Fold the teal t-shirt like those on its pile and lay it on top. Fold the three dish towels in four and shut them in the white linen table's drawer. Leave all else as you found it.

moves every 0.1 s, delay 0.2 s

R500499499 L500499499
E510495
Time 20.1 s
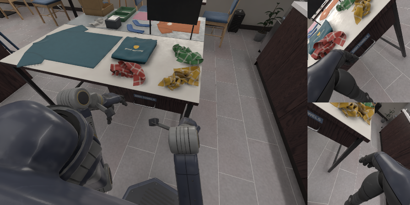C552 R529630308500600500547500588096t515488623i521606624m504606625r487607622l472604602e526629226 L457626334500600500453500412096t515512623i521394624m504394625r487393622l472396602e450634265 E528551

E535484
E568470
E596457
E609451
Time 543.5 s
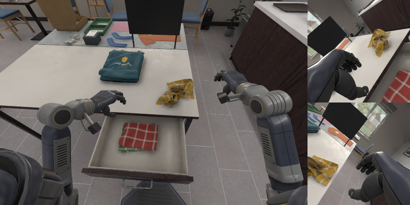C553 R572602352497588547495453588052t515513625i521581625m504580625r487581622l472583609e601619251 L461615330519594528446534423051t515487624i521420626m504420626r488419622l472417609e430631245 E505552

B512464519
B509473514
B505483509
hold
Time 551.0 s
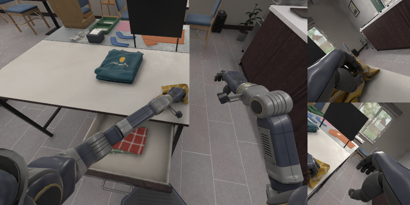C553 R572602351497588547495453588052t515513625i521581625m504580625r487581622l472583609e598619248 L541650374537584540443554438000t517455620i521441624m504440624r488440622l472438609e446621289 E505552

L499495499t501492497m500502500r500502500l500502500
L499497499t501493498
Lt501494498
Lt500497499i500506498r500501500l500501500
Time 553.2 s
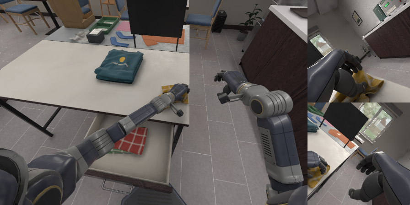C553 R572602351497588547495453588052t515513625i521581625m504580625r487581622l472583609e598619248 L546646377544578545445563445031t515476624i521430625m504430625r488430622l472428609e448619291 E505552

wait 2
L498499498499500501500t500501500i500499500m500499500r500499500l500499500
L496499498497501503500l500498500
L496500498496501504500i500499500
L496501499496501504500t500501500i500499500m500499500r500499500e493487515
L499502499496501504500
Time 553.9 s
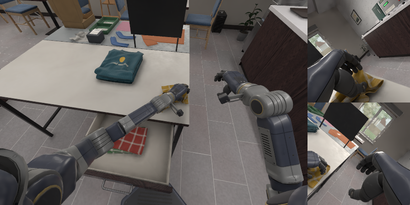C553 R572602351497588547495453588052t515513625i521581625m504580625r487581622l472583609e598619248 L545646377543580543443560444032t515477624i521430625m504429625r488429622l472427609e447618293 E505552

L499503500496501504500t500501500i500499500m500499500r500499500l501499500
L501504499496501504500
L500504500496501504500l500499500
L502503500496502504500
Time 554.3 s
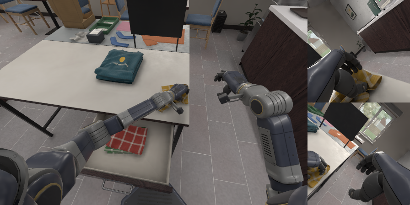C553 R572602351497588547495453588052t515513625i521581625m504580625r487581622l472583609e598619248 L545648377538585537439553441034t515477624i521429625m504428625r488428622l472426609e445613298 E505552

L502501502496501504500
L503500502496501504500
L503500501497501504500
L502500501498501503500
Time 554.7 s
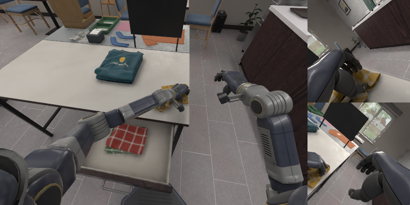C553 R572602351497588547495453588052t515513625i521581625m504580625r487581622l472583609e598619248 L545650377533589531435545439034t514478624i521428626m504428625r488428622l472425609e445607304 E505552

hold
L499498499
hold
hold
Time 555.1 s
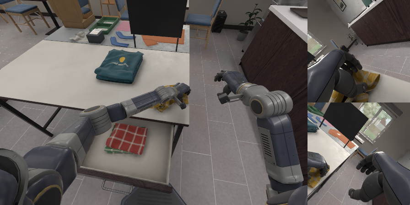C553 R572602351497588547495453588052t515513625i521581625m504580625r487581622l472583609e597619248 L546650378530591527432540438034t515478624i521428626m504428625r488428622l472425609e447602307 E505552

L497498498499500501500t500503500i500497500m500497500r500497500l500497500
L495497497498500502500t500505500i500496500m500496500r500496500l500496500
L495497496498500503500t501506500i500495500m500495500r500495500l500495500
L496498496498501503500l500497500
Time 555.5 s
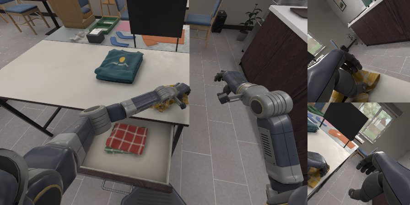C553 R572602351497588547495453588052t515513625i521581625m504580625r487581622l472583609e598619248 L546650378530592527432540438035t514478624i521428626m504428625r488428622l472425609e447602307 E505552

L497497497498501502500t500505500i500495500m500495500r500495500l500496500
L497497497497501502500i500497500m500497500r500497500
L496499497497501503500t500505500i500495500m500495500r500495500l501496500
L496499497498501503500m500497500e499491506
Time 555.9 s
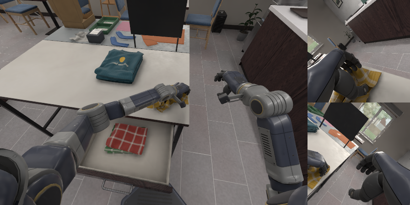C553 R572602351497588547495453588052t515513625i521581625m504580625r487581622l472583609e598619248 L544649377526594523430535438047t515484624i521422626m504422626r488422622l472419609e446600309 E505552

L497498497498501502500t500505500i500495500m500495500r500495500l500495500
L498498497498501502500
Ll500498500
Li500499500
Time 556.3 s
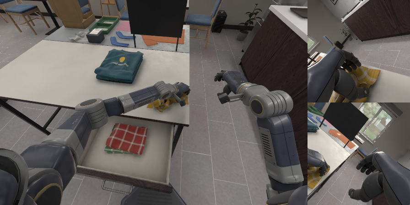C553 R572602351497588547495453588052t515513625i521581625m504580625r487581622l472583609e598619248 L543649375522596519428530437057t515489624i521417626m504417626r488417622l473415609e445597311 E505552

hold
hold
L498501499499502501500t500499500r500502500l500502500
L497502500498504502500t500494500i500502500m500502500r500504500l500504500
L496502501498505503500t500496500i500503500m500503500r500503500l500503500
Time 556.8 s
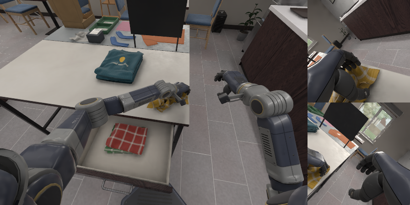C553 R572602351497588547495453588052t515513625i521581625m504580625r487581622l472583609e598619248 L543649375521596518427528438062t515492624i521415626m504415625r488414622l473412609e445596311 E505552

L497501500499505503500t500494500m500502500r500504500l500504500
L498501500499505502500t501487499i500507499m500504499r500505500l500504500
L498501500498505502500t501479497i500511499m500507499l500504500
L498501500498505502500t501479496i500512499m500508499r500505500l500504500
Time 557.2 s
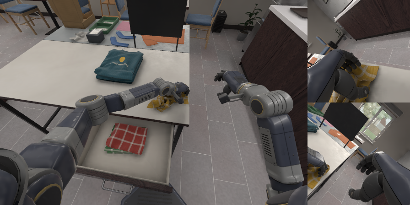C553 R572602351497588547495453588052t515513625i521581625m504580625r487581622l472583609e598619248 L542650375519597514422523442055t515487624i521417626m504417626r488418622l473417609e446593312 E505552

L499501500498504502500t501484496i500511499m500509499r500506500l500506500
L500501500499503502500t501490498i500509499m500508499r500508500l500508500
L501501500499503502500t500494499i500507499m500507499r500508500l500508500
L501501500499503502500t500498500m500505500r500507500l500506500
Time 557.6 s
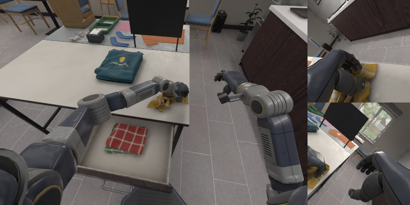C553 R572602351497588547495453588052t515513625i521581625m504580625r487581622l472583609e598619248 L541651376516598510417519447021t516464621i521430624m504426624r488425622l473423609e448593313 E505552

L500501500499502503500t500500501m500504500r500505500l500505500
L500501500499502503500t500502502r500504500l500504500
L501501500499503502500t500501501i500501500m500502500r500504500l500504500
L501501499498503502500t500496499i500504500m500503500l500503500
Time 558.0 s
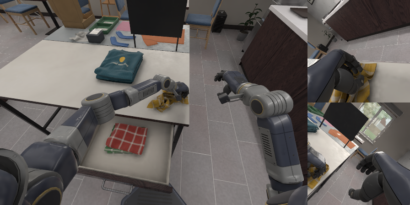C553 R572602351497588547495453588052t515513625i521581625m504580625r487581622l472583609e598619248 L542652376513599508414515450009t516460620i521437623m504433624r488434622l472431609e452592313 E505552

L500500499499502502500t500494498i500505500m500504500r500503500l500503500
Lt501491497i500506499m500504500
L498499499500501500500t501492498i500505499m500504500r500503500l500503500
Li499505499m500504500r500503500l500503500
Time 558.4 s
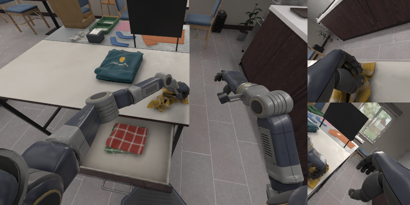C553 R572602351497588547495453588052t515513625i521581625m504580625r487581622l472583609e598619248 L542653376510599505412511454004t516458620i521440624m504437624r488438622l472436609e455591314 E505552

L497500498t500494498m500503499l500503500
Lt500495498m500503499r500503500l500503500
Lt500499500i500504499m500501500
Lt500503502i500502500m500500501
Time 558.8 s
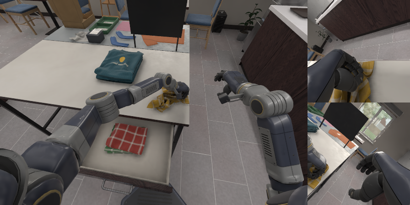C553 R572602351497588547495453588052t515513625i521581625m504580625r487581622l472583609e598619248 L542653377510599505412511454000t516454620i521441624m504441624r488441622l472439609e455591313 E505552

Lt500505502i501501500m500499501r500502500l500501500
Lt500505502m500499501l500502500
Lt500505502r500502500
L499498498t500504502i500499501
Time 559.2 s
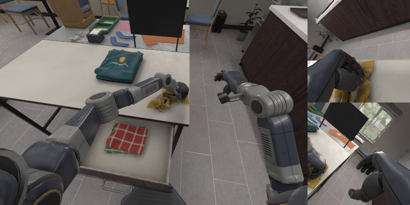C553 R572602351497588547495453588052t515513625i521581625m504580625r487581622l472583609e598619248 L542653376510599505412511454000t516456621i521443624m504442624r488443622l472441609e455591313 E505552

Lt500504502i500498501
hold
Lr500501500l501501500
hold
Li500501500
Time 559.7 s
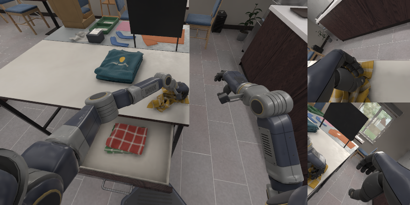C553 R572602351497588547495453588052t515513625i521581625m504580625r487581622l472583609e598619248 L542653376510599505412511454007t515463624i521441625m504441625r488446622l472443609e455591314 E505552

L498499498502500499500
L498499498505499497500t500502500i500499500m500499501r500497500l499497500
L497498497508499496500t500505500i500497500m500497501r500493500l500494500e485504499
L497498496509499496500r500492500l500493500
L498498497508499497500t500506500i500496500m500496500r500492500l500493500
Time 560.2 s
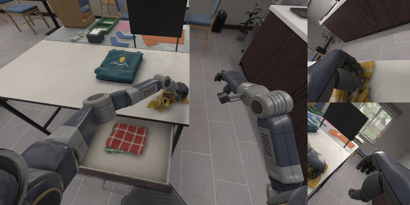C553 R572602351497588547495453588052t515513625i521581625m504580625r487581622l472583609e598619248 L542652376512599509412514454007t515463624i521442625m504441625r488445622l473443609e452592313 E505552

L499499497507499499500l500495500
L500499498505499501500t500505500i500495500m500495500r500495500l500494500
L501498498504499502500
L501498498504499503500t500505500i500495500m500495500r500495500l500495500
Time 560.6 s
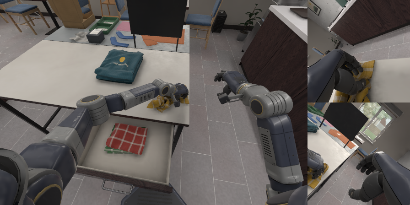C553 R572603351497588547495453588052t515513625i521581625m504580625r487581622l472583609e597619248 L541652376515596522414523455018t515470624i521437625m504437625r488436622l472434609e447594312 E505552

L501499498505499503500
L501499498505499503500t500506500i500495500m500495500r500495500l500495500
L501499498504499503500t500504500
L501499499503499502500
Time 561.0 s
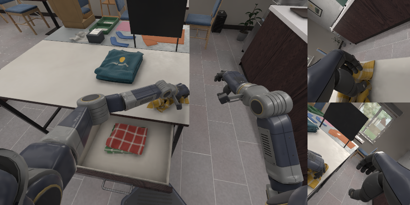C553 R572603351497588547495453588052t515513625i521581625m504580625r487581622l472583609e597619248 L542652376510595528413523456029t515475624i521431625m504431625r488430622l472429609e447593313 E505552

hold
L499499499
hold
hold
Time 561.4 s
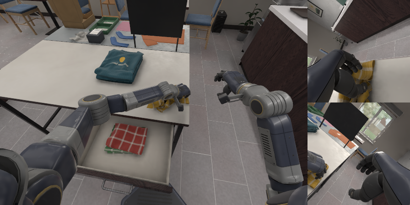C553 R572603351497588547495453588052t515513625i521581625m504580625r487581622l472583609e597619248 L542652376508595532413522455035t515478624i521428625m504428626r488428622l472426609e448593313 E505552

L499500500497499501500t500501500i500499500l500499500
L499500501494499502500m500499500r500499500e508490505
L500499501493499502500
L500500501493499501500t500501500i500499500m500499500l500499500
L500500500493499501500
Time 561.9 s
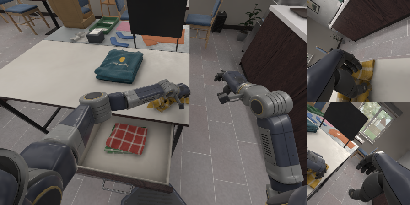C553 R572602351497588547495453588052t515513625i521581625m504580625r487581622l472583609e598619248 L542652376505596526413517453036t515479624i521428625m504428626r488427622l472425609e449591314 E505552

L500499500493500502500t500501500i500499500m500499500r500499500l500499500
L500500501493500502500t500501500
L500500500493499502500t500499500m500501500r500502500l500503500
L499500500495499501500t500495500i500502500m500502500r500506499l500506500
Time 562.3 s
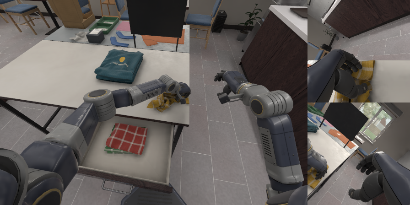C553 R572602351497588547495453588052t515513625i521581625m504580625r487581622l472583609e598619248 L543652377503599515413510451038t515479624i521427625m504427626r488426622l472424609e454589315 E505552

L499499499t501489498i499505499m500504499
L498499498499500500500t501482496i499509498m500505498r500504500l500504500
L498499498t502481495i500511498m500507498r500503500l500503500
L498499499500500499500t501486496r500503500
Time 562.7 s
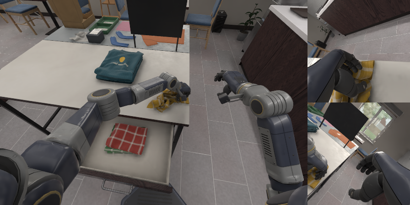C553 R572602351497588547495453588052t515513625i521581625m504580625r487581622l472583609e597619248 L543653377501600509414506450028t515472623i521430625m504429625r488431621l472430609e457588314 E505552

L498499498t499509504i500497502m500500502r500501500
L497499498500500499500t499511504i500495502m500498501r500503500l500503500
Lt499504502i500499501m500500501r500504500l500504500
L497499498t500502501i500499500m500501500
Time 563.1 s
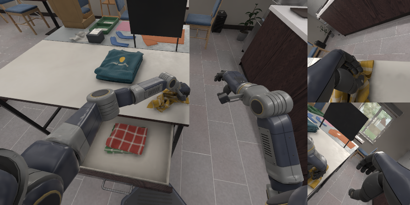C553 R572602351497588547495453588052t515513625i521581625m504580625r487581622l472583609e598619248 L542653376502600509414506450014t516463622i521435625m504434625r488434621l472432609e456588314 E505552

Lt500494498i500504499m500502499
L498500498500500499500t501487496i500507498m500504499r500501500l500501500
L498500498t502482494i500510498m500505499r500501500
Lt501487495
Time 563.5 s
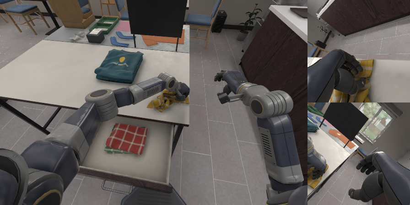C553 R572602351497588547495453588052t515513625i521581625m504580625r487581622l472583609e598619248 L542653376503600508414507450014t515464623i521436625m504435624r488438621l472436609e455589314 E505552

L498499498i500505499m500503499r500502500l501502500
Lt501493497i499506498m500503499r500503500l501503500
Li499507498
Lt501493498m500502500l500502500
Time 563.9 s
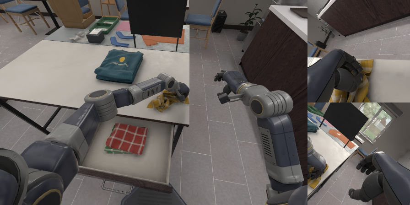C553 R572602351497588547495453588052t515513625i521581625m504580625r487581622l472583609e598619248 L541653376503600508414507450000t516454619i521440624m504439624r488439621l472437609e455589314 E505552

Lm500502500r500501500
Li500508498l500501500
Lt501492497i500509497m500503499r500502500l500502500
hold
Lt501491497
Li499510497r500501500
L499498499m501502500
L500495499500500498500t501491496m501503499r500501500l500501500e498497501
L501492498501500497500i500511496r500501500
